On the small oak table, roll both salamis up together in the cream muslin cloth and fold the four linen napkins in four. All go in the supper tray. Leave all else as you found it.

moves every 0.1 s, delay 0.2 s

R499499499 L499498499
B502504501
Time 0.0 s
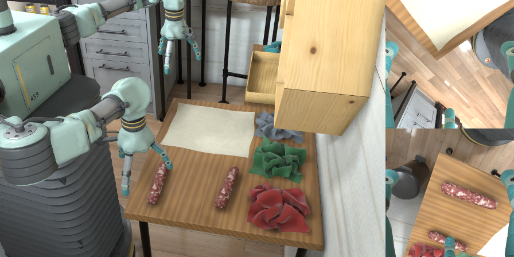C538 R462681435500600500532500595142t500418647i571541647m429541647e423614376 L484659548500600500468500405142t500582647i571459647m429459647e455621608

B507513505
B514527510
B521540516
L503503506 B526551519
B529556521
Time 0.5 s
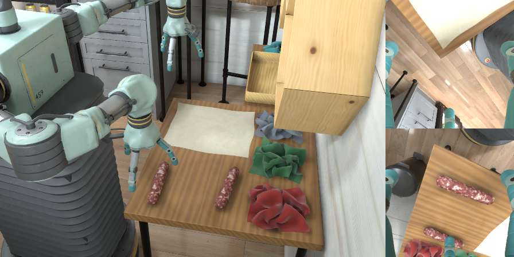C538 R467681440500600501531499595142t500418647i571541647m429541647e428614381 L487658554500600501470501405142t500582647i571459647m429459647e457621613

B530557521
B528554521
B524547518
B519537514
B512524509
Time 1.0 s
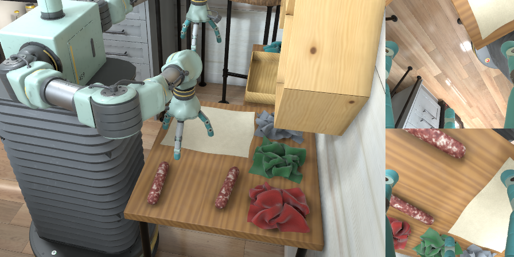C538 R494681471499600500523500597142t500418647i571541647m429541647e457614407 L506659586499600500477500403142t500582647i571459647m429459647e470621640

hold
hold
hold
hold
hold
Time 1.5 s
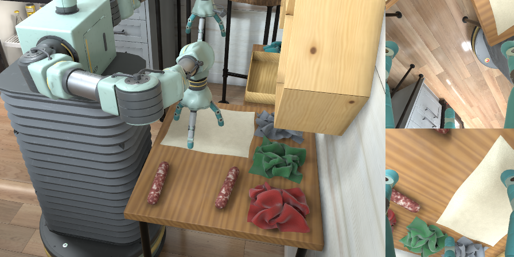C538 R500681479500600500521500598142t500418647i571541647m429541647e468614417 L509659595500600500479500402142t500582647i571459647m429459647e475621652

hold
hold
hold
hold
hold
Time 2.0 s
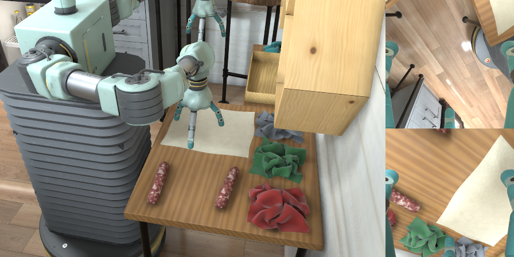C538 R501681480500600500521500598142t500418647i571541647m429541647e468614418 L510659596499600500479500402142t500582647i571459647m429459647e474621652

hold
hold
R499497497498500498500 L500499499499503499500
R499495495496500497500 L501498497499507498500
R498493492494500495500 L502497495498511498500
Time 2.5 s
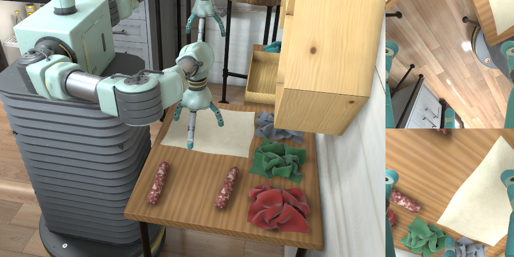C538 R501681480500600500521500598142t500418647i571541647m429541647e468614418 L510659595500600500479500402142t500582647i571459647m429459647e474621652

R498492491493500494500 L503497495498513497500
R498492490491500493500 L504498495497515497500
R499491490491500493500 L505498495497516496500
R499490489490500493500 L505498494497517496500
R499489488489500492500 L506498493497518496500
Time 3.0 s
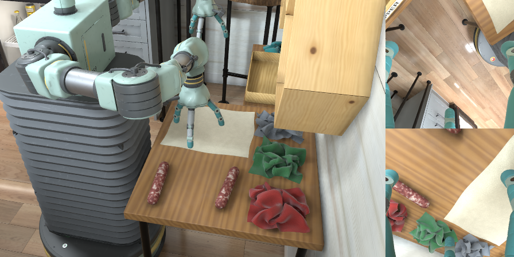C538 R501679476507599491522508597142t500418647i571541647m429541647e468610418 L511659594503600497463498407142t500582647i571459647m429459647e474621652

R499489487489500491500 L505498493497519495500
R499489486488500491500 L506497493497520495500
R499488486488500491500 L506497493497521494500
R499488486487500491500 L506497493498521494500
R499487486487500490500 L507497493498521493500
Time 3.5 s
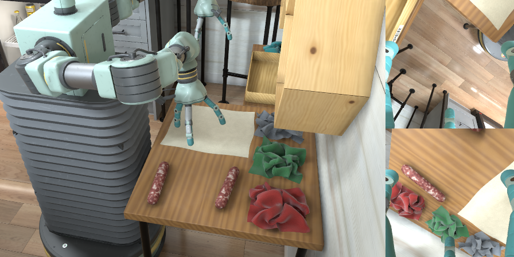C538 R501675471518595475523520595142t500418647i571541647m429541647e468603421 L514658591507599491440497420142t500582647i571459647m429459647e474622652

R499488486487500490500 L507497493498521493500
R499488485487500490500 L507497492498522492500
R499488485487500490500 L507498492498522492500
R499488485487500490500 L507498492498522492500
R499488485487500490500 L506498493499521492500
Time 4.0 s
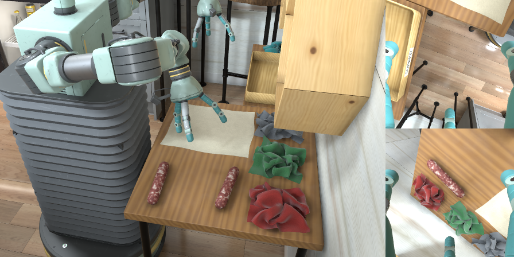C538 R501670465530586458527534590142t500418647i571541647m429541647e467595425 L518658588513598485419501442142t500582647i571459647m429459647e473622652

R499488486487500490500 L506497493499521492500
R499489486488500490500 L506497493500520492500
R499489487488500491500 L506497493499519492500
R499490486489500491500 L506498493500518492500
R500490487489500492500 L506498494500517492500
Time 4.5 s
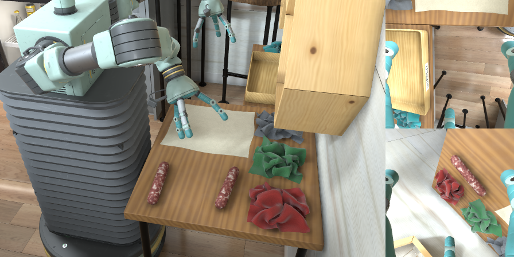C538 R502665459541572444532546583142t500418647i571541647m429541647e468588431 L521657585518596478406511468142t500582647i571459647m429459647e473623653

R500491488490500492500 L505498494500517492500
R499491489490500493500 L505497494500515492500
R499492490491500493500 L504498495500514493500
R499492491492500494500 L503498495500512494500
R499494492493500495500 L503498496500511495500
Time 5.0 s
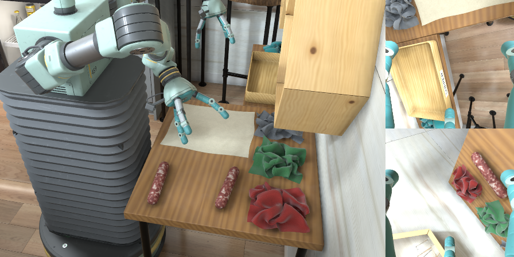C538 R502661454549558434537554575142t500418647i571541647m429541647e468583437 L524657583523594473403521491142t500582647i571459647m429459647e472624653

R499495494 L502498497500507496500
hold
hold
hold
hold
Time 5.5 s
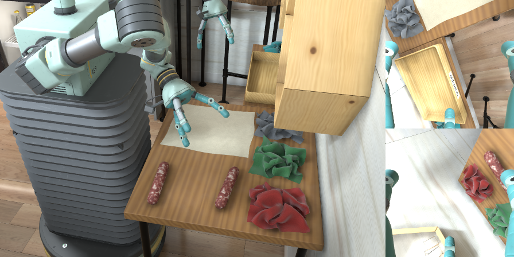C538 R502659451551550430540558571142t500418647i571541647m429541647e469581442 L525657582525592470404527503142t500582647i571459647m429459647e472624654

R498499499500500499500
L498498499
L497497498
R499499499
hold
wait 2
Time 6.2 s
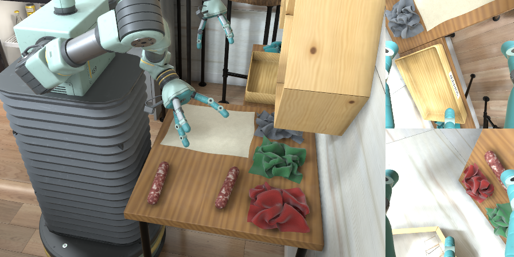C538 R502659451552550430541558571142t500418647i571541647m429541647e469581442 L525657582525592470404527503142t500582647i571459647m429459647e472624654

R501501499500498505500t500503501i497498501m503498501
R503503498501496509500t500509503i488493504m512493504
R505505498501494514500t500503501i496498502m504498502
R506506497502492515500t500512503i484491504m516491504
R507507497502491517500t500498498i503502497m497502497
R507507497502490517500t500500498i503502497m497502497
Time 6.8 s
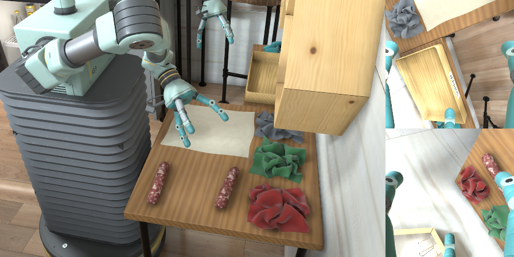C538 R503660451550554432534560572133t500424649i564537649m436537649e468581439 L525657582525592470404527503142t500582647i571459647m429459647e472624654

R507507497502489518500t500498497i506503496m494503496e492504481
R508508497502487518500t500503500i498499500m502499500e492504481
R509509496503486519500t500517502i479488503m521488503
R509510496503486519500t500506500i497498500m503498500
R509510496504485518500i500500498m500500498
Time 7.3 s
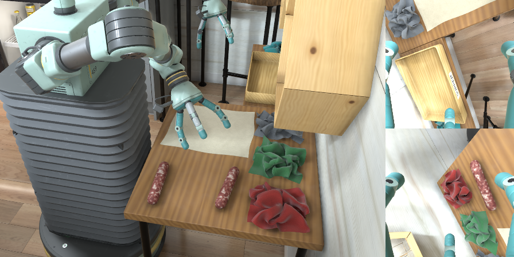C538 R506664450544566439511563577133t500426647i564537647m436537647e464583431 L525656581525592470404527503142t500582647i571459647m429459647e472624654

R509510496504485518500t500496498i504502497m496502497
R509511497505484518500t500499499
R509512496505484517500t500503499i497498499m503498499
R509512496505483516500t500506501i494497501m506497501
R509512496505483515500t500516501i482490501m518490501
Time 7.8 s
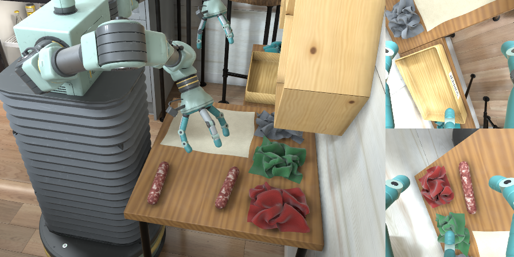C538 R510669449535581453475557579117t500433647i557533647m443533647e461586423 L525657581525592470404527503142t500582647i571459647m429459647e472624654

R508513496506483515500t500504500i497498500m503498500
R508514497506483514500i499499499m501499499
R508514497506484513500t500496499
R508514497506484512500t500500499i501500499m499500499
R508514497507485511500t500502500i497498500m503498500
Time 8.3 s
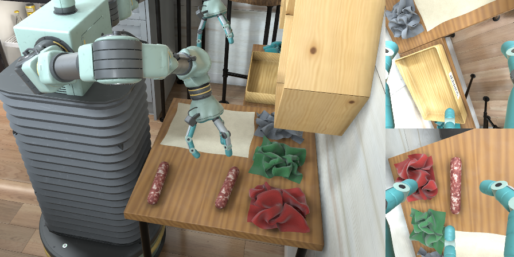C538 R514675448525591467446542573097t500442647i548528647m452528647e460591417 L525657582525592470404527503142t500582647i571459647m429459647e472624654

R507514497507485511500t500509500i488493500m512493500
R506514496507486510500t500504500i499500500m501500500
R506514497506486508500t500507500i493496500m507496500
R505515497506488507500t500499500i504503500m496502500
R505515498505489506500t500500501i502501500m498501500
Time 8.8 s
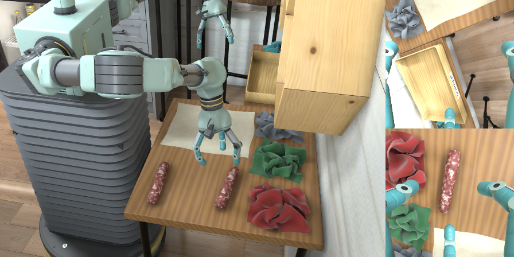C538 R517681448516596479427526563088t500445647i544525647m456525647e460597415 L525657582525592470404527503142t500582647i571459647m429459647e472624654

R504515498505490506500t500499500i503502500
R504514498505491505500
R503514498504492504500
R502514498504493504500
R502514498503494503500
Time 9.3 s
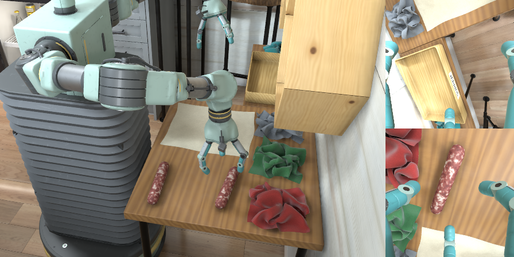C538 R519688447508599490415512551090t500447647i546526647m454526647e462603413 L525657581525592470404527503142t500582647i571459647m429459647e472624654

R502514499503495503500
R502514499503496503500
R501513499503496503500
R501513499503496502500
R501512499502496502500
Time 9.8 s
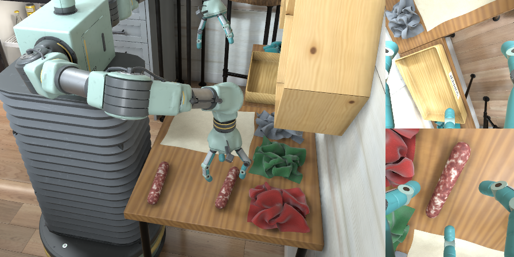C538 R521694447504600495410506544090t500447647i546526647m454526647e464608413 L525656581525592470404527503142t500582647i571459647m429459647e472624654

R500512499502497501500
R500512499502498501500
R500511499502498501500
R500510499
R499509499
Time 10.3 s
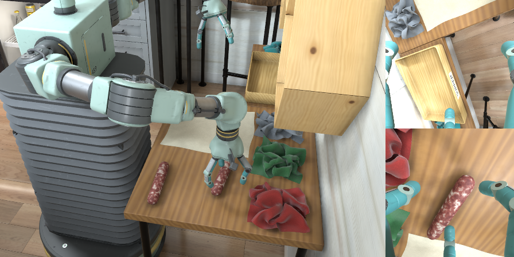C538 R521700447501600499408502539090t500447647i546526647m454526647e465613414 L525657582525592470404527503142t500582647i571459647m429459647e472624654

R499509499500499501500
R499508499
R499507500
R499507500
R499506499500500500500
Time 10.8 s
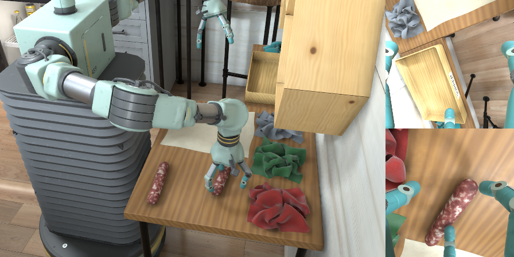C538 R522704447500600500407500538090t500447647i546526647m454526646e466616414 L525656582525592470404527503142t500582647i571459647m429459647e472624654

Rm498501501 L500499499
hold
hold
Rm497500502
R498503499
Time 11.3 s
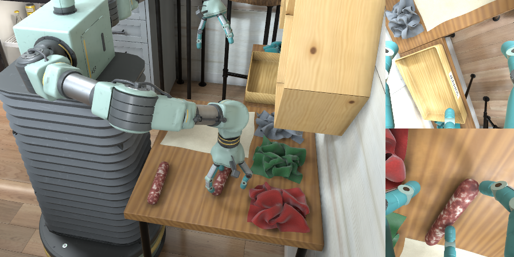C538 R522704447500600502407499537089t500447647i546526647m455527645e466617414 L525656582525592470404527503142t500582647i571459647m429459647e472624654

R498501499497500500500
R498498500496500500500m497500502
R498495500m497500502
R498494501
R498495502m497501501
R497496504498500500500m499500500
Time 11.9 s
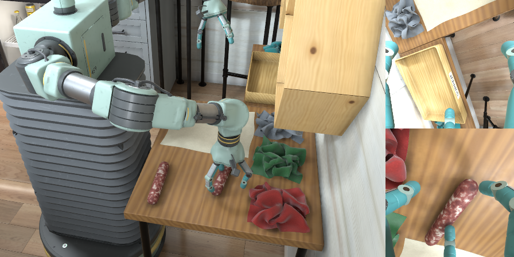C538 R522703447500600500407500537090t500447647i546526647m454526648e466616414 L525657581525592470404527503142t500582647i571459647m429459647e472624654

R497498508m502500499e506495509
R497499513e507497510
R497499518
R496500522
R495501524
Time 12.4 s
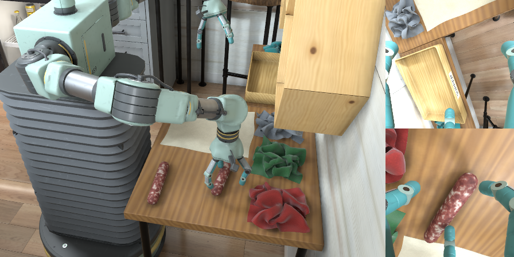C538 R521703450500600498407501537090t500447647i546526647m454527647e467614416 L525656582525592470404527503142t500582647i571459647m429459647e472624654

R494501524500499500500
R495501522
R496500517
R497500510
hold
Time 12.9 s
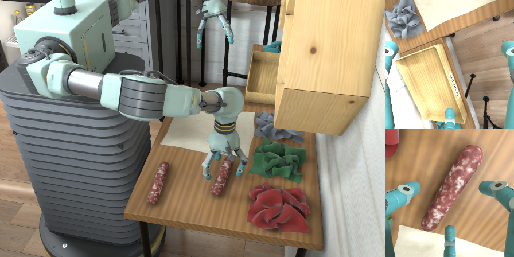C538 R520703459500600498407501536090t500447647i546526647m454527647e470614420 L525656582525592470404527503142t500582647i571459647m429459647e472624654

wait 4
R498498499
hold
hold
hold
R499503499501500500500
R499507499
R499511499502500500500t500504500i495497500m505497500
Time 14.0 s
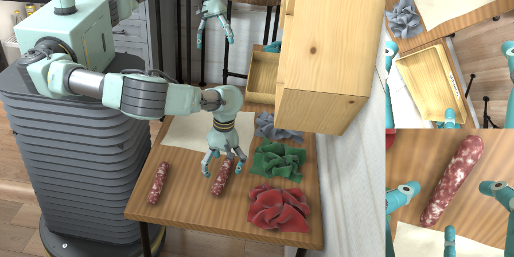C538 R519703461500600498407500536090t500447647i546526647m454527647e471614421 L525656582525592470404527503142t500582647i571459647m429459647e472624654

R499511499t500502500i498499500m502499500
R499510499t500503500i496498500m504498500
R499508500501500499500t500502500i499500500m501499500
R499507500t500504500i495497500m504497500
R499506500t500503500i497498500m503498500
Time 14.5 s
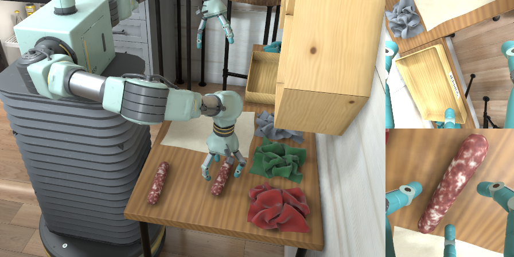C538 R520707461499600499407500536085t500449647i543525647m457525647e471617420 L525657582525592470404527503142t500582647i571459647m429459647e472624654

R499505499t500503500i496498500m504498499
R499503499t500507499i492495499m508495498
R499502500t500505500i496497500m505498500
Rt500505500i496498500m504498500
R499500500t500501500
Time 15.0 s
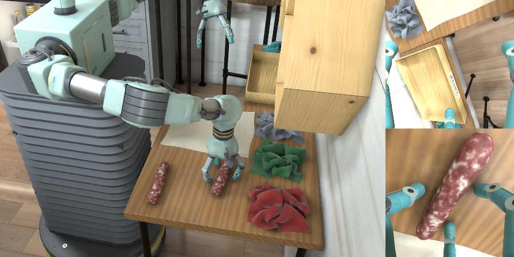C538 R520710461500600500407500536076t500453647i539523647m461523647e471619420 L525657582525592470404527503142t500582647i571459647m429459647e472624654

Rt500505499i494497499m506496499
Rt500508499i489494498m510494498
Rt500509498i488493497m511493497
Rt500508499i490494498m510494498
Rt500508499i492495498m508495498
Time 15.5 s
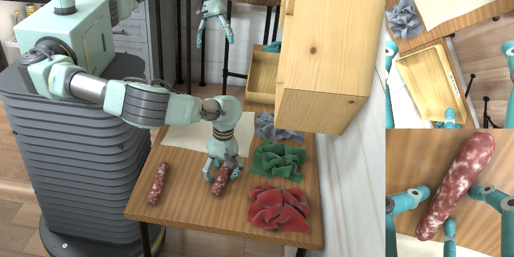C538 R520711461500600500407500536057t500462646i531518646m469518646e471619421 L525657582525592470404527503142t500582647i571459647m429459647e472624654

Rt500497502i504502503m497502503
Rt500499500i501500501m499501501
Rt500503499i497498499m503498499
Rt500509498i490494497m509494497
hold
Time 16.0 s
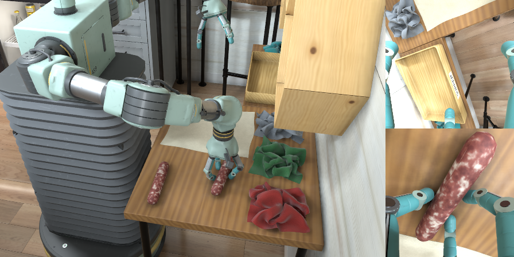C538 R520711461500600500407500536045t500466646i524514646m475515646e471619420 L525656582525592470404527503142t500582647i571459647m429459647e472624654

Rm507495498
Rt500508498i494495498m506495498
Rt500509498
Rm505495498
Ri495495498
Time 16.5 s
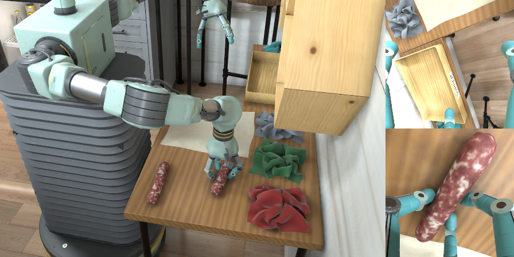C538 R520711461500600500407500536034t500469646i518512644m481513644e471619420 L525657582525592470404527503142t500582647i571459647m429459647e472624654

hold
hold
R499496500
R499493500
R499489501
R498488501
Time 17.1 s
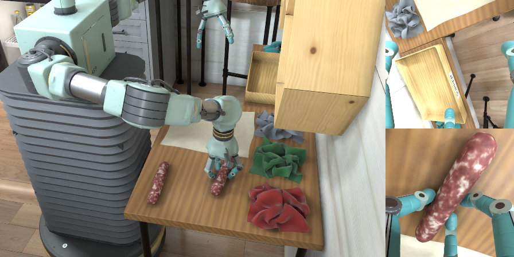C538 R520710461500600500407500536033t500469646i517513645m482513644e471619420 L525657582525592470404527503142t500582647i571459647m429459647e472624654

R498487503
R498487504501499500500
R499487506
R498487509
R497488516500499500500
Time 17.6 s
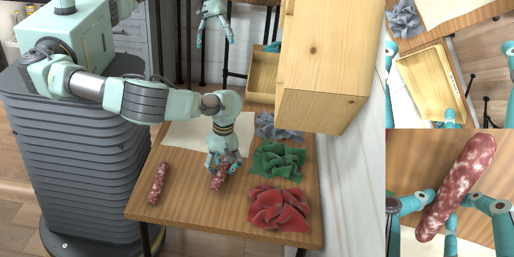C538 R520706462500600500407500536033t500470646i517513645m482512644e471617420 L525657582525592470404527503142t500582647i571459647m429459647e472624654

R495488525500498500500
R494488537500497500500
R493488546500496500500
R492489554500496500500
R491491558500495500500
